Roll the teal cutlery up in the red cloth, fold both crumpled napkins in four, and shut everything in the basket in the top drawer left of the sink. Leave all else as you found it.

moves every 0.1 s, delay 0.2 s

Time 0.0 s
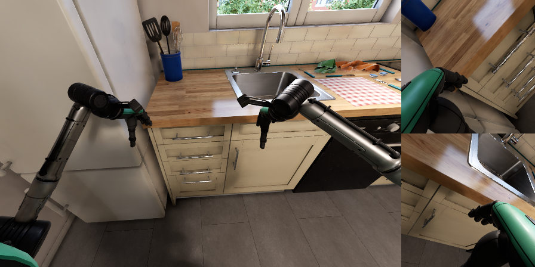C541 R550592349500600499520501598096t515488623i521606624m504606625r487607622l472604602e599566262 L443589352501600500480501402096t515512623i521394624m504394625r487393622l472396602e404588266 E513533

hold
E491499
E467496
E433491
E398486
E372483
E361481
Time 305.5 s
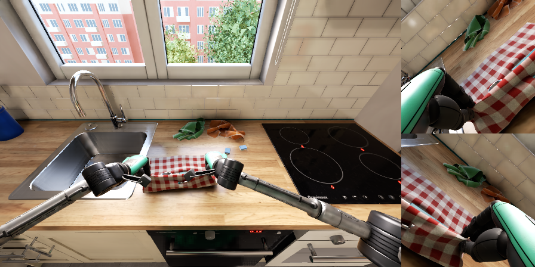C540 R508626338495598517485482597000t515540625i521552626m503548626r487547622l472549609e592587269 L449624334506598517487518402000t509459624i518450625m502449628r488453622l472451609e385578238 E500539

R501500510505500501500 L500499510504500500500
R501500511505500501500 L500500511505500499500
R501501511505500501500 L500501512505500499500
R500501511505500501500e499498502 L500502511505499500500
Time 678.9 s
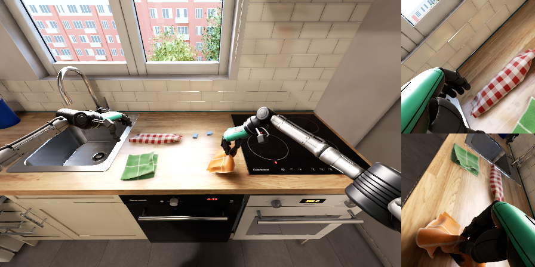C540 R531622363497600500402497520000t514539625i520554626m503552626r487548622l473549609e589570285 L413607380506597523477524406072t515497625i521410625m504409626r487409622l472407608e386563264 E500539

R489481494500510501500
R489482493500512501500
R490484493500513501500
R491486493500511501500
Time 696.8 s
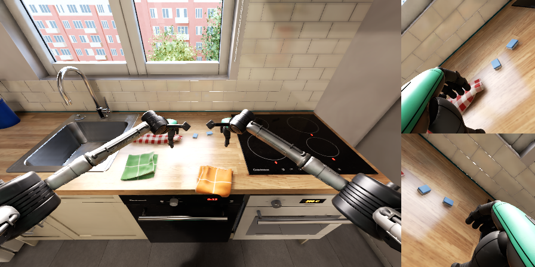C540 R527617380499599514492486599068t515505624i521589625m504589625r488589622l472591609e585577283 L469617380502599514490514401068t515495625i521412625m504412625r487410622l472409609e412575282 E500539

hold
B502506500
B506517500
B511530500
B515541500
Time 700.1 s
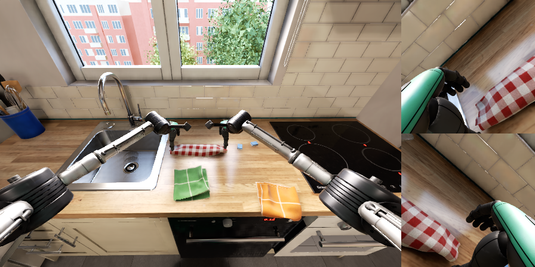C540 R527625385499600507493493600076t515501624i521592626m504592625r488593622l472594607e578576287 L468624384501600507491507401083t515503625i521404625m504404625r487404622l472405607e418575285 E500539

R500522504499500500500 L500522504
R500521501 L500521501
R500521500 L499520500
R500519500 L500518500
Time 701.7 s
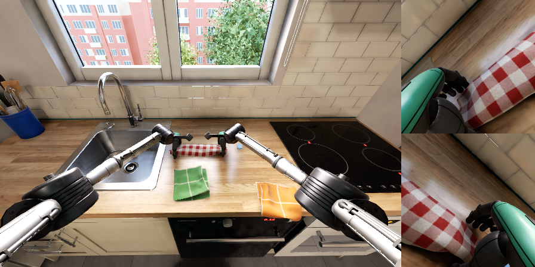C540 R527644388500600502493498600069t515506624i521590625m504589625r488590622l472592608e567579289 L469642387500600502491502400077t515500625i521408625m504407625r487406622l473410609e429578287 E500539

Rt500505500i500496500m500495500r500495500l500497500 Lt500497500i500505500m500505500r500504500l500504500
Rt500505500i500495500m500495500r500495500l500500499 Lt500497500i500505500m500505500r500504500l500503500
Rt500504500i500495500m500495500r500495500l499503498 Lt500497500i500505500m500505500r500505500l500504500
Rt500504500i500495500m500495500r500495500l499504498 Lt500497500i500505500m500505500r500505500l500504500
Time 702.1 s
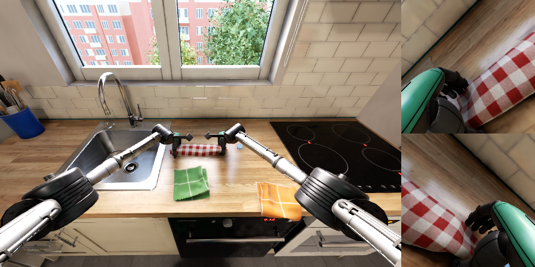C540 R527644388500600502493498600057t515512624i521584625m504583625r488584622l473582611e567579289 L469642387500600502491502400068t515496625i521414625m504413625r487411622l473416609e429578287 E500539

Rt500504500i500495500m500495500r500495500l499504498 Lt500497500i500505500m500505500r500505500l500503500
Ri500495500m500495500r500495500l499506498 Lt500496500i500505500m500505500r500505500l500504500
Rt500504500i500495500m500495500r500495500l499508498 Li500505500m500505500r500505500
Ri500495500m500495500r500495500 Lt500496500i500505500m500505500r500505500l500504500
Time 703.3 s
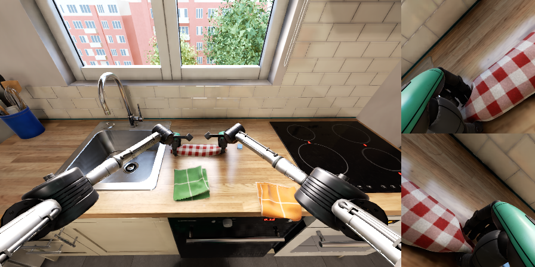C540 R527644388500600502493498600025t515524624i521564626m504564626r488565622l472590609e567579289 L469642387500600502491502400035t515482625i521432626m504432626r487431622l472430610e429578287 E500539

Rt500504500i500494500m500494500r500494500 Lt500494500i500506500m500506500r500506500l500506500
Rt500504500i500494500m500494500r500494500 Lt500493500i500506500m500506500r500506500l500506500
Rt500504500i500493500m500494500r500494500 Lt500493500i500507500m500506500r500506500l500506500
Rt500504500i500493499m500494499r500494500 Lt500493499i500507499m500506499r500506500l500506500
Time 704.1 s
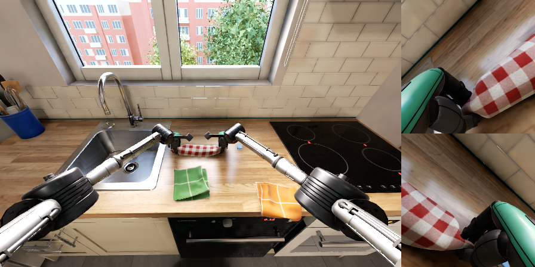C540 R527644388500600502493498600003t516531625i521550626m504549625r488551622l472590609e567579289 L469642387500600502491502400008t516469624i521446626m504447625r487446622l472445610e429578287 E500539

Lt500496500m500505500
Rt501512497i499494498m501496498 Lt501489497i499507498m501503499
Rt501520493i499489496m501494497 Lt502479493i498512496m501505497
Rt502527489i498485493m501492495l500499500 Lt502472489i498516493m501507495
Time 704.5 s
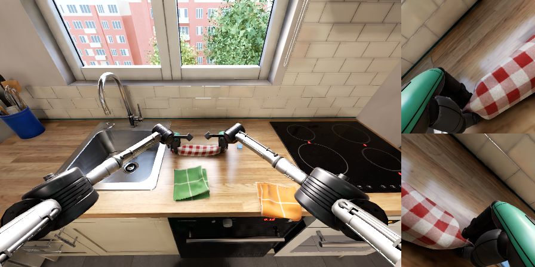C540 R527643388500600502493498600002t515532626i521551626m504548626r488547621l472590609e567578289 L469642387500600502491502400004t515468626i522448626m503451626r487453621l473451609e429578287 E500539

Lm500508496
Lt502473490
Ri497485494l500498500 Li493512495m501509496
hold
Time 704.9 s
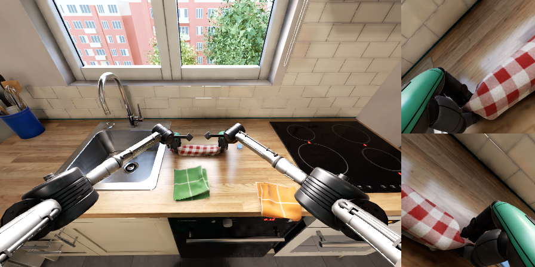C540 R527643388500600502493498600001t516534625i523551626m504549626r488547621l472589609e567578289 L469642387500600502491502400002t516467625i527451625m503449626r487453621l473451609e429578287 E500539

Li494514494m502510495
Rl500498500 Li496515493
hold
Lt502472489i492512494
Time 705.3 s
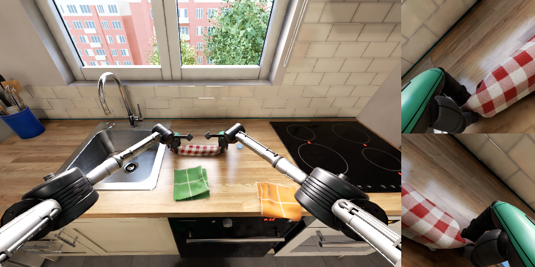C540 R527643388500600502493498600001t516534625i522550626m504549626r488547621l472587609e567578289 L469642387500600502491502400001t515466625i527451625m504449627r487453621l473451609e429578287 E500539

Rl500498500 Li492512495
Li495515494
Li502517493
Rl500499500
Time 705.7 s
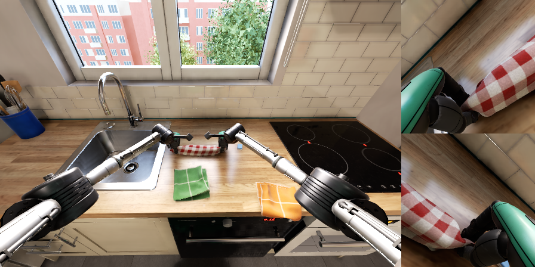C540 R527643388500600502493498600001t516534625i522550626m504549626r488547621l472585609e567578289 L469642387500600502491502400002t514465625i518448626m504449627r487453621l473451609e429578287 E500539

Rl500499500
Rl500499500
Rl500499500
Rl500499500
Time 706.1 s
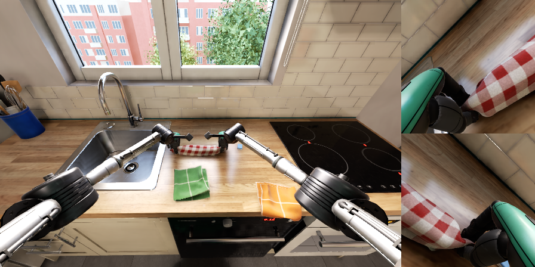C540 R527643388500600502493498600001t516534625i522550626m504549626r488547621l472583609e567578289 L469642387500600502491502400002t515465625i519448626m505449627r487453621l473451609e429578287 E500539

Rl500499500
Rl500498500
hold
hold
Rl500498500
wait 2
Rl501498500
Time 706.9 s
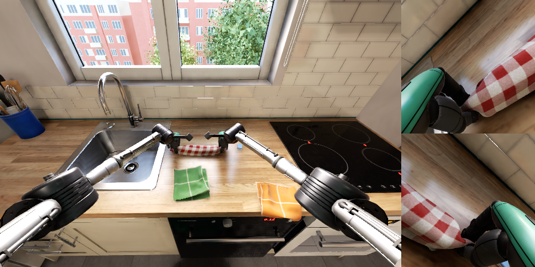C540 R527643388500600502493498600001t516534625i522550626m504549626r488547621l472579609e567578289 L469642387500600502491502400002t515465625i519449626m505449627r487453621l473451609e429578287 E500539

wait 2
Rl500499500
hold
Rl500499500
Rl500499500
hold
Rl500499500
Rl500499500
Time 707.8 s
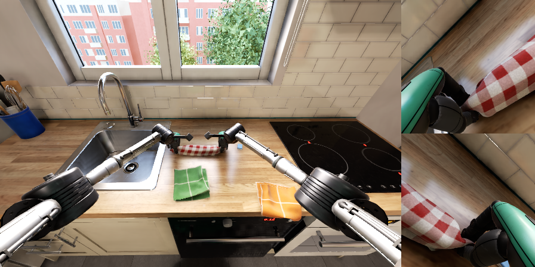C540 R527643388500600502493498600001t516534625i522550626m504549626r488547621l473576609e567578289 L469642387500600502491502400002t515465625i519449626m505449627r487453621l473451609e429578287 E500539

hold
Rl500499500
Rl500499500
hold
Rl500499500
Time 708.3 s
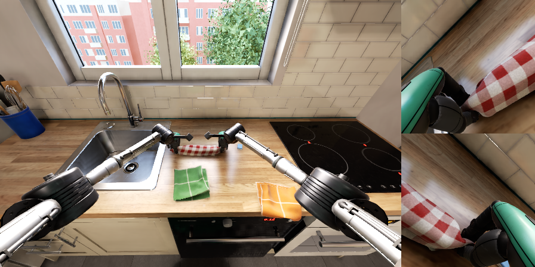C540 R527643388500600502493498600001t516534625i522550626m504549626r488547621l473575609e567578289 L469642387500600502491502400002t515465625i519449626m505449627r487453621l473451609e429578287 E500539

Rl500499500
hold
Rl500499500
Rl500499500
hold
Rl500499500
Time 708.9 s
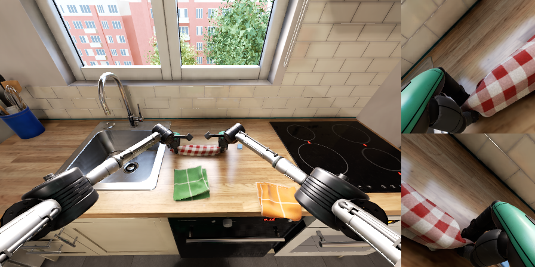C540 R527643388500600502493498600001t516534625i522550626m504549626r488547621l472573609e567578289 L469642387500600502491502400002t515465625i519449626m505449627r487453621l473451609e429578287 E500539

Rl500499500
hold
Rl500499500
Rl500499500
hold
Rl500499500
Rl500499500
hold
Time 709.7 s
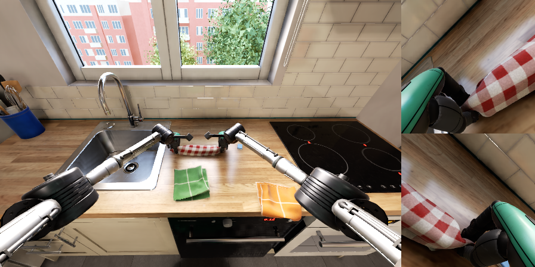C540 R527643388500600502493498600001t516534625i522550626m504549626r488547621l472571609e567578289 L469642387500600502491502400002t515465625i519449626m505449627r487453621l473451609e429578287 E500539

Rl501499500
Rl501499500
Rl500499500
hold
Rl500499500
hold
Rl500499500
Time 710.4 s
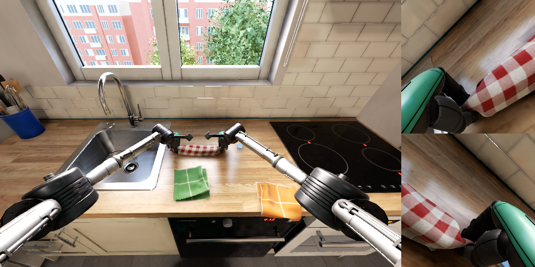C540 R527643388500600502493498600001t516534625i522550626m504549626r488547621l472569609e567578289 L469642387500600502491502400002t515465625i519449626m505449627r487453621l473451609e429578287 E500539

Rl500499500
hold
Rl500499500
Rl500499500
hold
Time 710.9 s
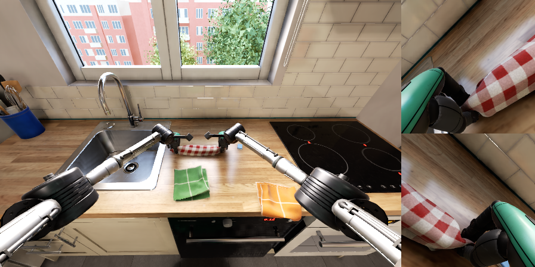C540 R527643388500600502493498600001t516534625i522550626m504549626r488547621l472568609e567578289 L469642387500600502491502400002t515465625i519449626m505449627r487453621l473451609e429578287 E500539

Rl500499500
Rl500499500
L500500500
R500498500l500499500 L500498500
R500496500l500498500 L500496500
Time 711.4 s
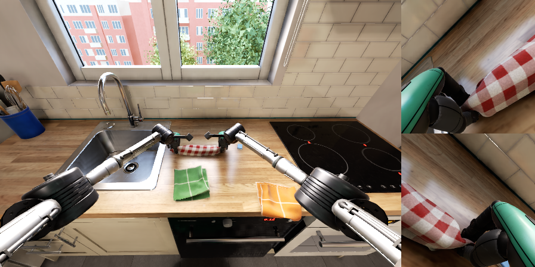C540 R527643388500600502493498600001t516534625i522550626m504549626r488547621l472567609e567578289 L469642387500600502491502400002t515465625i519449626m505449627r487453621l473451609e429578287 E500539

R499492500 L500492500
R499489499 L501489499501500499500
R500486499501500500500l501498500 L501487499
R500486498 L500487498
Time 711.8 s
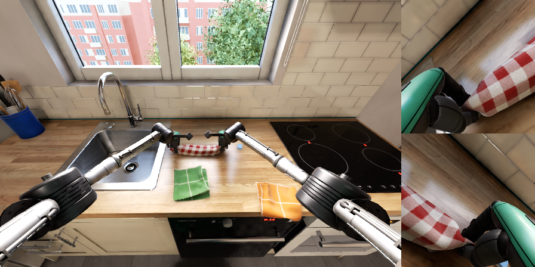C540 R527641388500600502493498600001t516534625i522550626m504549626r488547621l472565609e568578288 L468640387500600502491502400002t515465625i519448626m505449627r487453621l473451609e428578287 E500539

R500486498 L500485499501500500500
R499485498l500499500 L501485499
R500484499501500500500e507495502 L501485499e493494501
R500484499l500499500e508494501 L501484499
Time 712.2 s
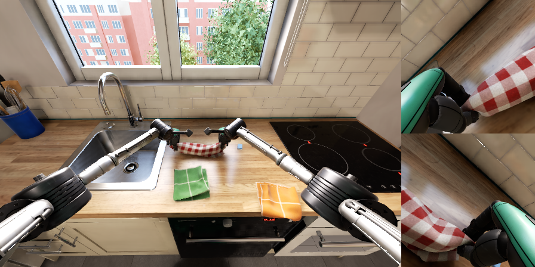C540 R527636387500600503493497600001t516534625i522550626m504549626r488547621l473563609e570578288 L469635387500600503491503400002t515465625i519448626m505449627r487453621l473451609e425577287 E500539

R500483498501500500500l500499500 L500483498501500500500
R499483497501499500500 L500482498
R500481497l500499500 L500482498502500499500
R499482498501499500500l500499500 L501481498
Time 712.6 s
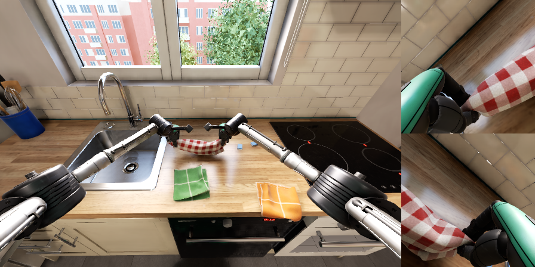C540 R527630387500600504493496600001t516534625i522550626m504549626r488547621l472562609e573576288 L469629386500600504491504400002t515465625i519448626m505449627r487453621l473451609e422575287 E500539

R500482498l500498500 L501483498501501500500
R500485498501499500500 L500485498
R500488499 L500489498501500500500
R499493499l501498500 L500493499
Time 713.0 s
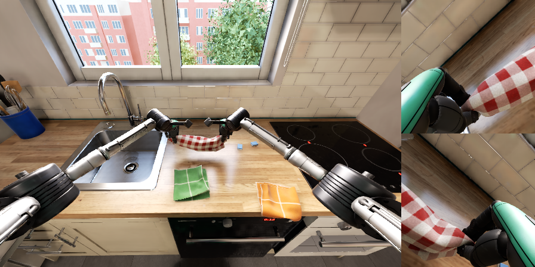C540 R526623386500600506492494600001t516534625i522550626m504549626r488547621l472561609e576575288 L469622385501600506491506401002t515465625i519448626m505449627r487453621l473451609e420574286 E500539

R500496499 L500497499
hold
Rl500499500 L500499500
R500500500
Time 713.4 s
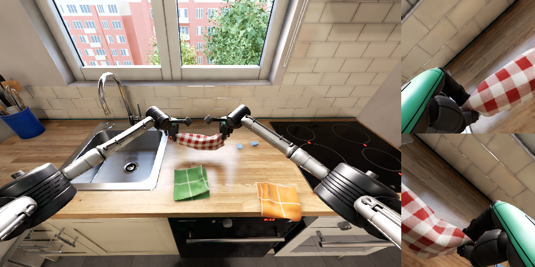C540 R526620386500600506491494599001t516534625i522550626m504549626r488547621l473559609e577575288 L469619385501600507491507401002t515465625i519448626m505449627r487453621l473451609e419573286 E500539

Rl500499500
R500499500501500500500l500499500
hold
Rl500499500
Rl500498500
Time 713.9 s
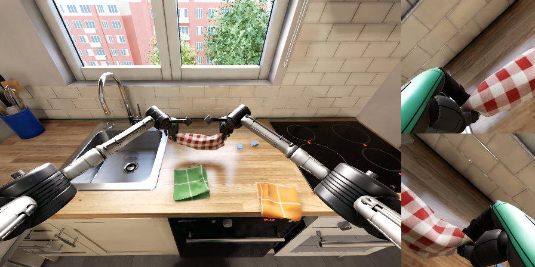C540 R526620386500600507491493599001t516534625i522550626m504549626r488547621l472557609e577575288 L469619385501600507491507401002t515465625i519448626m505449627r487453621l473451609e419573286 E500539

hold
hold
Rl501498499 B500502500
B499505500
B499508500
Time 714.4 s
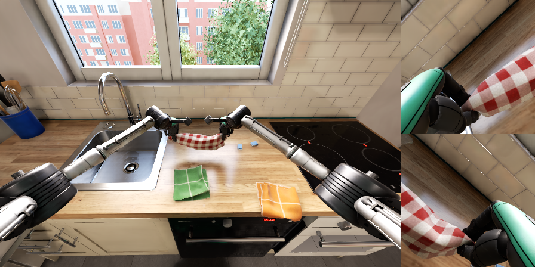C540 R526620386500600507491493599001t516534625i522550626m504549626r488547621l472555609e577575288 L469619385501600507491507401002t515465625i519448626m505449627r487453621l473451609e419573286 E500539

R498499499 B498509500
Rl500501500 B499508500
B499506500
hold
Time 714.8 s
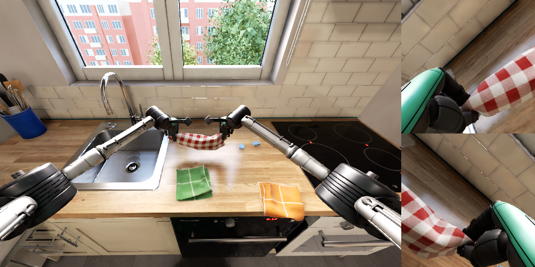C540 R526620386500600507491493599001t516534625i522550626m504549626r488547621l473554608e578575288 L469619385501600507491507401002t515465625i519448626m505449627r487453621l473451609e419573286 E500539

hold
hold
Rl500501500 B500501500
hold
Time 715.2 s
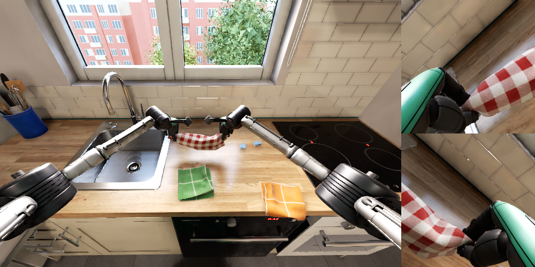C540 R526620386500600507491493599001t516534625i522550626m504549626r488547621l473555608e577575288 L469619385501600507491507401002t515465625i519448626m505449627r487453621l473451609e419573286 E500539

B499502500
B499502500
B499503500
B500503500
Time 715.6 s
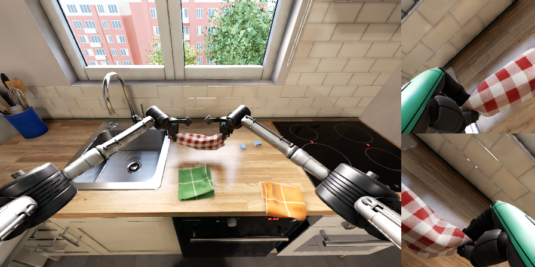C540 R526620386500600507491493599001t516534625i522550626m504549626r488547621l473556608e578575288 L469619385501600507491507401002t515465625i519448626m505449627r487453621l473451609e419573286 E500539

B500503500
B500503500
B499504500
B499504500
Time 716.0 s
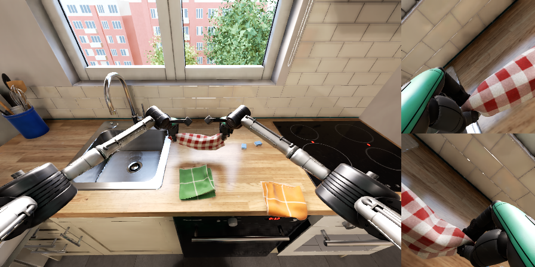C540 R526620386500600507491493599001t516534625i522550626m504549626r488547621l473556608e577575288 L469619385501600507491507401002t515465625i519448626m505449627r487453621l473451609e419573286 E500539

B499504500
B499504500
B499505500
B499505500
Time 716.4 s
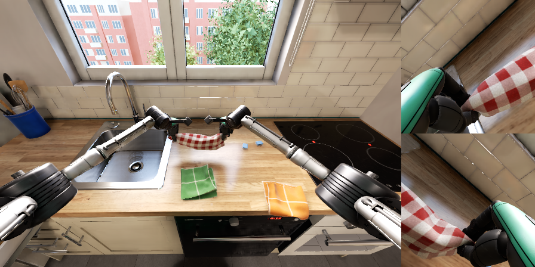C540 R526620386500600507491493599001t516534625i522550626m504549626r488547621l473556608e578575288 L469619385501600507491507401002t515465625i519448626m505449627r487453621l473451609e419573286 E500539

B499505500
B499505500
B499506500
B499506500
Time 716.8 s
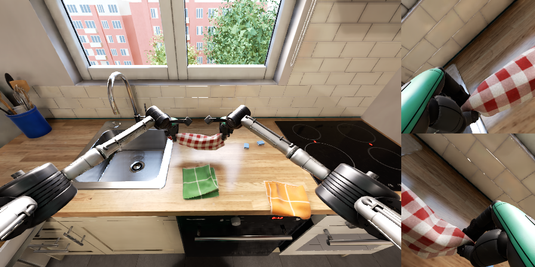C540 R526620386500600507491493599001t516534625i522550626m504549626r488547621l473556608e578575288 L469619385501600507491507401002t515465625i519448626m505449627r487453621l473451609e419573286 E500539

B499506500
B499506500
B499506500
B499505500
